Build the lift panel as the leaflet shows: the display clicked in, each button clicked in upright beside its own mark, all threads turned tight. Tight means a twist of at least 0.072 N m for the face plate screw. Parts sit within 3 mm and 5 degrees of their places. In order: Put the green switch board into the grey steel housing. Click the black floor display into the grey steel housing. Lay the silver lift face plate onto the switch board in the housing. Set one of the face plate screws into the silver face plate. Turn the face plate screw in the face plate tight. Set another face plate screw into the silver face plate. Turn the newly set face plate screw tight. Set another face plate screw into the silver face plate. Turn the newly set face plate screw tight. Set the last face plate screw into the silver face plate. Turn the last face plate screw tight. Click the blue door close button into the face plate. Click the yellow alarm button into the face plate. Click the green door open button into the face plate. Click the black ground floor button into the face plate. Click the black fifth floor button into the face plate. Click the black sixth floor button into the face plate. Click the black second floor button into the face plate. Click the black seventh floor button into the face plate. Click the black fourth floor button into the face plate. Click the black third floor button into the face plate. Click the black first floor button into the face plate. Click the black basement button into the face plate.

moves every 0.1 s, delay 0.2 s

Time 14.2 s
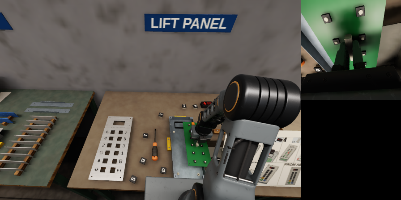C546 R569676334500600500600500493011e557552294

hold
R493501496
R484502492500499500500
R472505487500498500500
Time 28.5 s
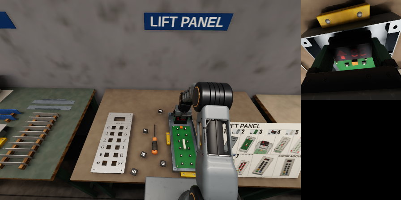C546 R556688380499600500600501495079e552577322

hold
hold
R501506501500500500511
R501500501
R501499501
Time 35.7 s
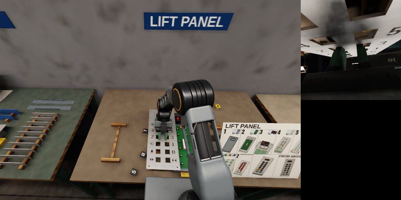C546 R525680340497582442600501495025e536572317

hold
R502497501
R511497500
R522497499
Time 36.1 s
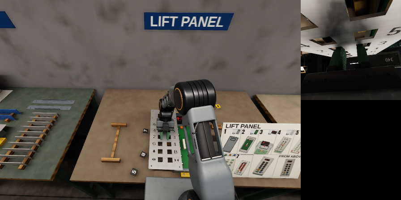C546 R525680340497582442600500495025e536572317

R534496499
R542496498501500500500
R545496498
R543497498
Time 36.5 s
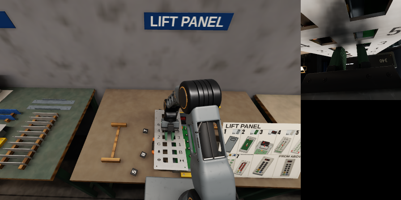C546 R537680339497582442600501495025e543570317

R533499499
R523502499
R511504500
R503506501
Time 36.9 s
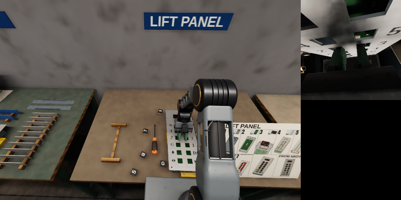C546 R553680338497582443600501495025e551571317

R500505501501499500500
R500503500
R500501500
R500501500
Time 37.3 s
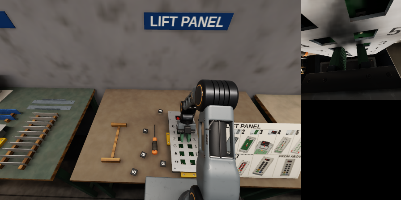C546 R555684338497582443600501496025e552573318

hold
hold
R500502500500500500513
R500500500
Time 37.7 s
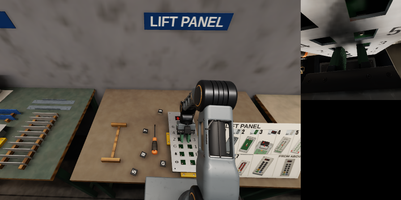C546 R555684338497582443600501496025e552573319

hold
hold
hold
hold
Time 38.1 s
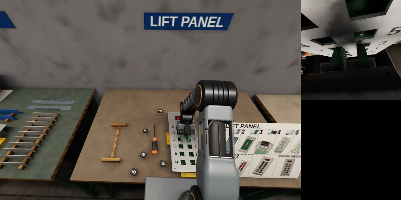C546 R555684338497582443600501496033e552573319

hold
R500499499
hold
hold
hold
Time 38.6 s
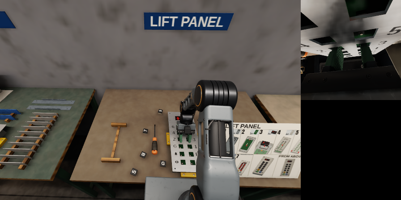C546 R555684338497582443600501496038e552573319

R500491500
R501482501
R507480503502495500500
R515484507504489500486
R528492513508480501500
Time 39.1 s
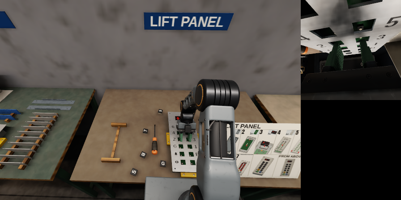C546 R555679338498582443600501497038e552569316

R540499519512470502500
R546502522513465504500
R548502524513463505500
R547502524512463507500
